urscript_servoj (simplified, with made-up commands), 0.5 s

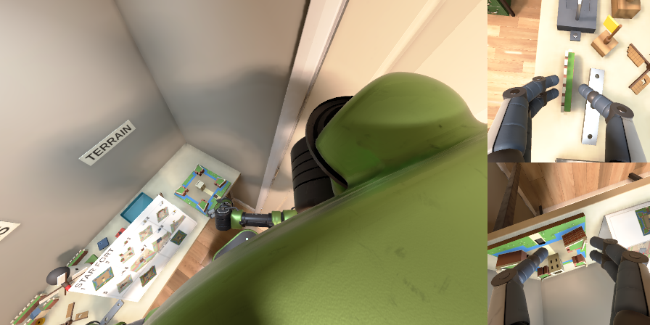R joints -47 -23 105 -40 -80 -34, 357 -56 918, 48 30 -82, -23 95 21, 63, tips 0 -41 146, 12 40 147, -12 40 147. L joints 70 -13 90 28 -34 101, 203 608 881, -16 46 -87, 94 34 0, 29, tips 0 24 146, 12 -23 146, -12 -22 147. Torso joints 820. Base. Camera 83 -41 1809, 38 -31 -87, -62 -78 0
right: servoj([-0.8239, -0.3960, 1.8272, -0.7043, -1.3909, -0.5992])
right: rq_move(127)
right: set_thumb([0.000, -0.041, 0.146])
right: set_index([0.012, 0.040, 0.147])
right: set_middle([-0.012, 0.040, 0.147])
left: servoj([1.2275, -0.2316, 1.5770, 0.4841, -0.5920, 1.7699])
left: rq_move(196)
left: set_thumb([0.000, 0.024, 0.146])
left: set_index([0.012, -0.023, 0.146])
left: set_middle([-0.012, -0.022, 0.147])
set_torso([0.820])
set_base([0.000, 0.000, 0.0000])

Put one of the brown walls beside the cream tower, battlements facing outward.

left: servoj([1.2299, -0.1963, 1.4366, 0.5737, -0.5011, 1.6634])
left: set_index([0.012, -0.022, 0.146])
